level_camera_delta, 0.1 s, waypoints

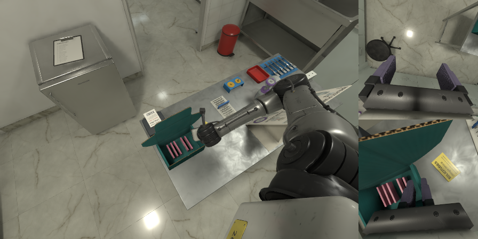R 96 749 338, -15 86 49, 96 0 28, 16. L -396 367 -335, -11 96 25, 81 -6 58, 94. Base. Head -54 62. Camera 874, 0 88 48, 100 0 0

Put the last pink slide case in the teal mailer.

R570499539500534500500 L500500500500500500500 B500500500 E505499
